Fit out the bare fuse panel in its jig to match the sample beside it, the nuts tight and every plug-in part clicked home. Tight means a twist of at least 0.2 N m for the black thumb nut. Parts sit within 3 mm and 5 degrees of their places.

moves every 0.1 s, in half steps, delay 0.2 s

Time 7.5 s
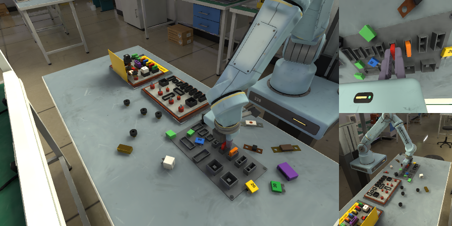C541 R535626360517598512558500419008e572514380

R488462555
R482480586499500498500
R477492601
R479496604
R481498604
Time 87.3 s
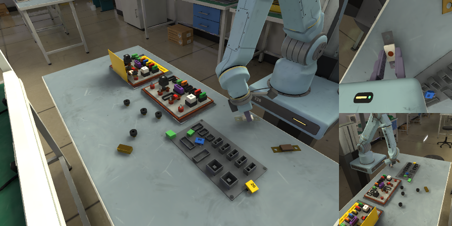C541 R558627389542591499501499400021e562505405

R422478541500418500500
R419478540501416502500
R417478539501414502500
R419478539500416500500
R419478539502416499500
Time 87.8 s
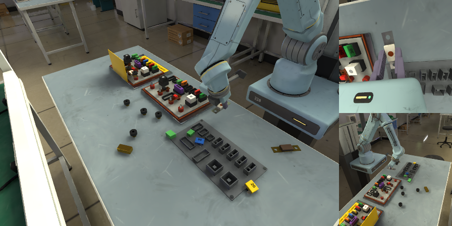C541 R537620400530591529571499429021e561505406

R418478537503416501500
R415478536501414502500
R416478533500416500500
R416478533500416500500
R420486531501418502500
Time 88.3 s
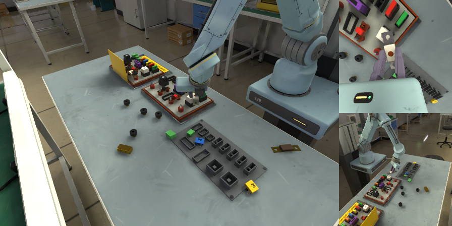C541 R515614410501591542600499501021e561504410

R438510524501434502500
R456534514500454500500
R477540507500476500500
R493532503
R500518500
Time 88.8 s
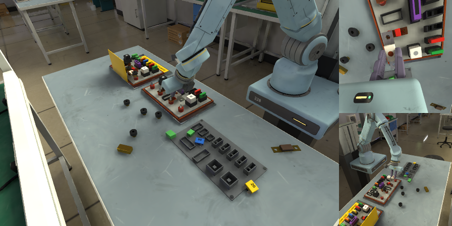C541 R497616417477590536582498557021e557505416

hold
hold
hold
R500506500
R500512500501498497500
R500516500
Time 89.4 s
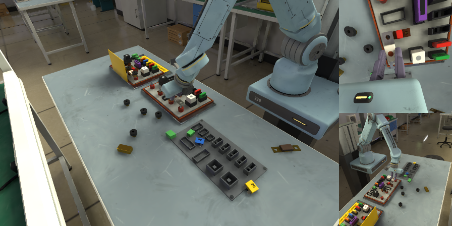C541 R497619417476590535582499558021e555507415

R500518500
R502520499
R500520500
hold
hold
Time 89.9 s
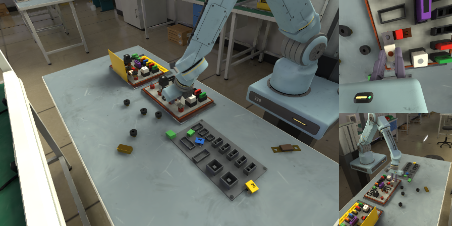C541 R497624417477591536581498558021e552509413

R500502500
hold
R500502500502500499512
R502502499
R504500500
R506498504
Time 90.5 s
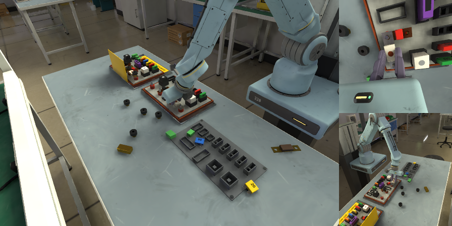C541 R497625417477590536581497559024e552510412

R506490504
R503474501
R514460492500510500500
R534458477498526501500
R557470461498542501500
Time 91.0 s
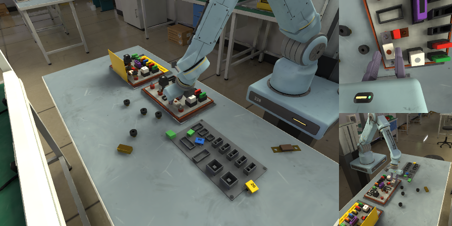C541 R499621417477590537582497558033e554508413

R576490449500554500500
R586504440500562500500
R590508436499566498500
R592510435499566498500
R592512435500566500500
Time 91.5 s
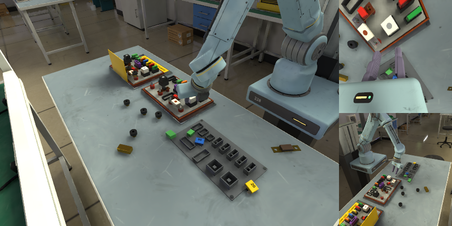C541 R517617405495591542599499515033e562504408

R592510435500566500500
R591510433499568498500
R591510432499566498500
R591512432500566500500
R591512433500566500500
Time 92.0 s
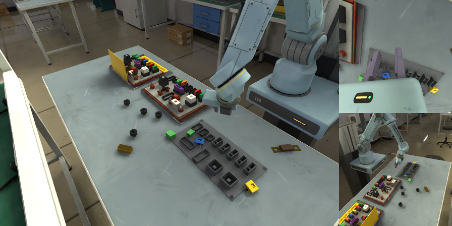C541 R542619386521591537588498453033e566505399

R589510432500566500500
R588510430500566500500
R588510430499566498500
R585512434499564498500
R574514439500558500500
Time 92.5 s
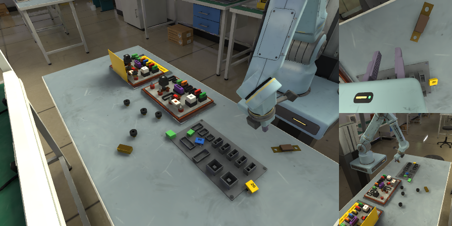C541 R567622368538591518544499410033e572505392

R556518453500544500500
R532524473500526500500
R513522490498512501500
R503512497498504501500
R499502498
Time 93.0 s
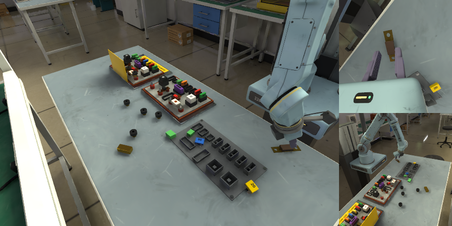C541 R583627356542591503506500400033e577506387

hold
R500500500
R501508502
R500522504500502500500
R500532504
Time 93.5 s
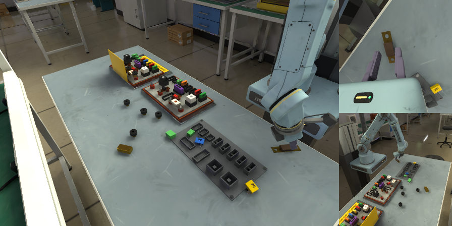C541 R583628355542591502505499400033e576507386

R502530504
R502520504502500499467
R500508504
R500502504
R500500504
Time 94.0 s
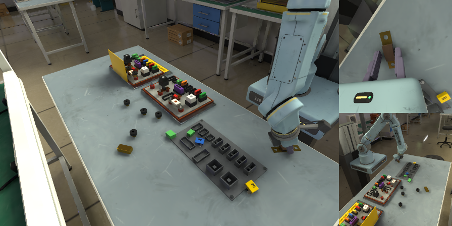C541 R583634356542591502504500400027e572511383

hold
hold
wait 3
R500482500
R500464500
R499450503
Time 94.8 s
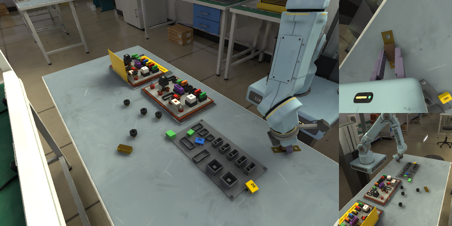C541 R583634357542590502504500400021e572512383

R490444508500494500500
R469452528500480500500
R445468549500466500500
R427484563499458498500
R418492569500452500500
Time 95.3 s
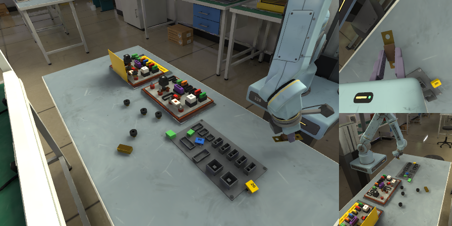C541 R580622360542591505511500401021e578503391

R417494572500452500500
R417494572500452500500
R415496572501450502500
R415496572501450502500
R417494572500450500500
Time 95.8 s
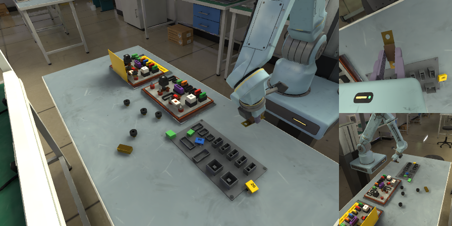C541 R558619379537591521551499414021e570503399

R417496570500450500500
R416496568500450500500
R415496571500450500500
R415494571501452502500
R415494571501450502500
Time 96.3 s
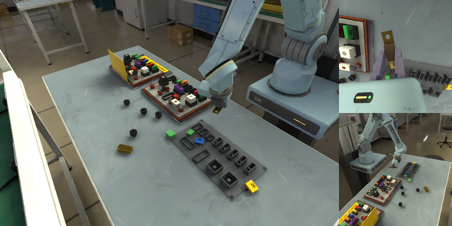C541 R535617398524591535585498447021e563504406

R416496568498450501500
R414496569500452500500
R414494569500452500500
R416494568498450501500
R414496569498450501500
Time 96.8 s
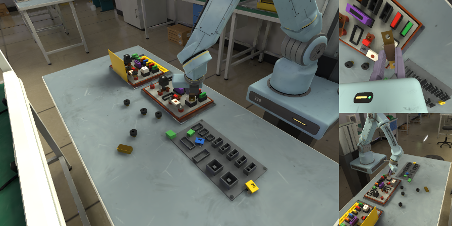C541 R512616418506591541600498490021e557505414

R415496566501450502500
R414494564501450502500
R418496563498452501500
R428508556498458501500
R441518544500466500500
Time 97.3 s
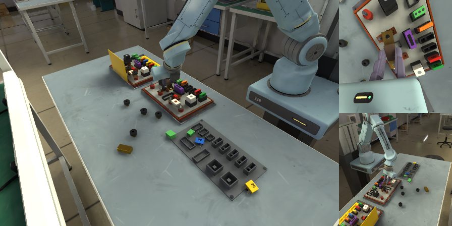C541 R489614436486591539593498536021e551508426

R465526525500480500500
R488528507498492501500
R497518499
hold
R500500500
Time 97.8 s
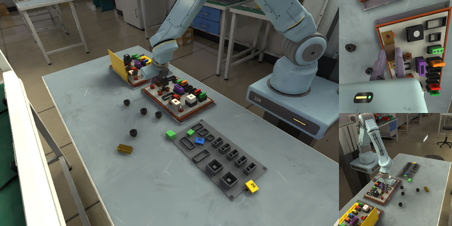C541 R476619446478591534581498558021e544513434

hold
hold
R501504502503500501500
R501510502
R500516500
R500520500500502500500
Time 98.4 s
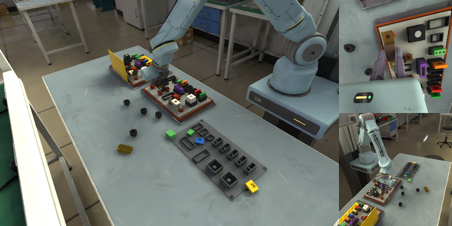C541 R476620446477591534581498558021e544513433

R500520500
R500518500
R500510500
R502504499
hold
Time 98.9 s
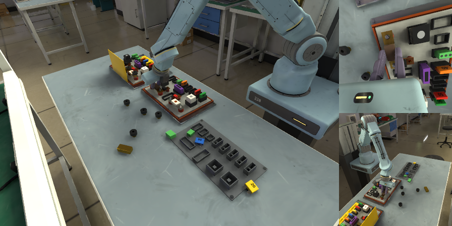C541 R476625447477591535582498558021e541516432

hold
R500502500500500500512
R503500501
R505500502
R506496504
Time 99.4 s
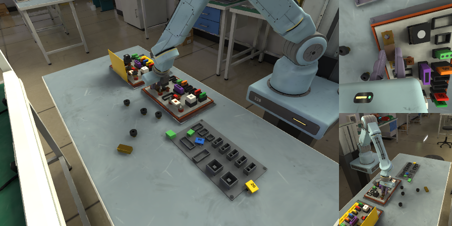C541 R476625446477591535582499558021e541516431

R503484503
R503470497499502498500
R507462480493516494500
R515464459486532487500
R522480439478546483500
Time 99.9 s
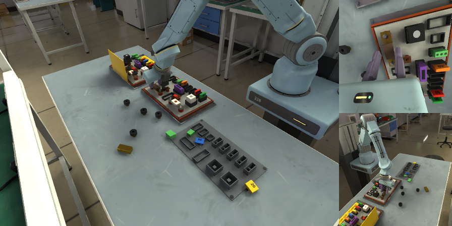C541 R478622447478591535582498557033e543514432

R527498424471556482511
R525510416467562483500
R524514414466562486500
R524514414463560490500
R522514413463560494500
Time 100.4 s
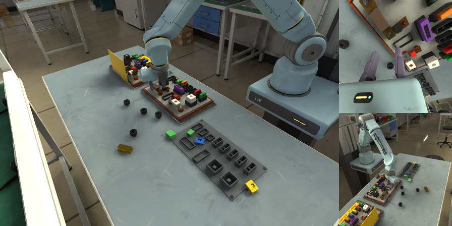C541 R483618429503598517598494517043e543514434

R520512413462560498500
R518512414462560503500
R519512416462560507500
R516512415464558513500
R512510421468554516500
